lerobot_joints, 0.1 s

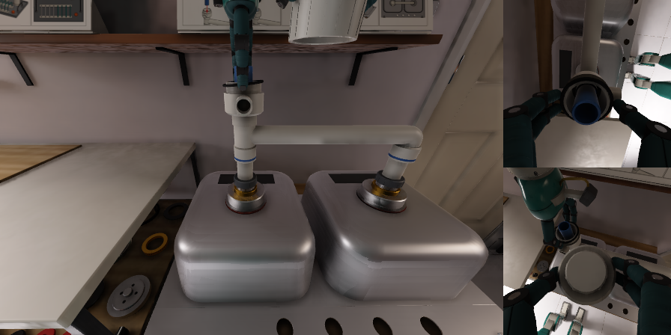R joints 128 70 -91 128 -95 64 -19, 451 -86 345, 55 20 -81, 35 -94 0, 69, tips 0 -45 145, 12 41 147, -12 42 147. L joints 105 28 -68 61 -87 98 -122, 554 17 254, 0 0 -100, -100 -5 0, 75, tips 0 47 145, 12 -45 147, -12 -45 147. Torso joints 471. Base. Head 0 30. Camera 198 0 267, 87 0 -50, 0 -100 0
{"right_j1.pos": 128.0, "right_j2.pos": 69.5, "right_j3.pos": -90.7, "right_j4.pos": 128.1, "right_j5.pos": -95.3, "right_j6.pos": 64.1, "right_j7.pos": -19.1, "right_grip.pos": 55, "right_thumb_x.pos": 0.0, "right_thumb_y.pos": -44.6, "right_thumb_z.pos": 145.4, "right_index_x.pos": 11.5, "right_index_y.pos": 41.2, "right_index_z.pos": 146.6, "right_middle_x.pos": -11.5, "right_middle_y.pos": 42.2, "right_middle_z.pos": 146.5, "left_j1.pos": 105.0, "left_j2.pos": 28.4, "left_j3.pos": -68.2, "left_j4.pos": 60.9, "left_j5.pos": -87.3, "left_j6.pos": 98.2, "left_j7.pos": -121.9, "left_grip.pos": 59, "left_thumb_x.pos": 0.0, "left_thumb_y.pos": 46.6, "left_thumb_z.pos": 145.4, "left_index_x.pos": 11.5, "left_index_y.pos": -45.2, "left_index_z.pos": 146.7, "left_middle_x.pos": -11.5, "left_middle_y.pos": -45.0, "left_middle_z.pos": 147.0, "t1.pos": 471.2, "forward.pos": 0.0, "left.pos": 0.0, "turn_left.pos": 0.0, "pan.pos": 0.0, "tilt.pos": 29.9}

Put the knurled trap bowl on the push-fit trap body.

{"right_j1.pos": 128.1, "right_j2.pos": 69.5, "right_j3.pos": -90.7, "right_j4.pos": 128.1, "right_j5.pos": -95.3, "right_j6.pos": 64.1, "right_j7.pos": -19.1, "right_grip.pos": 43, "right_thumb_x.pos": 0.0, "right_thumb_y.pos": -15.9, "right_thumb_z.pos": 139.5, "right_index_x.pos": 11.5, "right_index_y.pos": 16.3, "right_index_z.pos": 141.7, "right_middle_x.pos": -11.5, "right_middle_y.pos": 18.3, "right_middle_z.pos": 142.6, "left_j1.pos": 105.4, "left_j2.pos": 28.4, "left_j3.pos": -68.0, "left_j4.pos": 60.7, "left_j5.pos": -87.1, "left_j6.pos": 98.6, "left_j7.pos": -122.0, "left_grip.pos": 62, "left_thumb_x.pos": 0.0, "left_thumb_y.pos": 47.4, "left_thumb_z.pos": 145.4, "left_index_x.pos": 11.5, "left_index_y.pos": -47.6, "left_index_z.pos": 146.5, "left_middle_x.pos": -11.5, "left_middle_y.pos": -47.4, "left_middle_z.pos": 147.0, "t1.pos": 471.2, "forward.pos": -0.1, "left.pos": 0.0, "turn_left.pos": 0.0, "pan.pos": 0.0, "tilt.pos": 29.9}
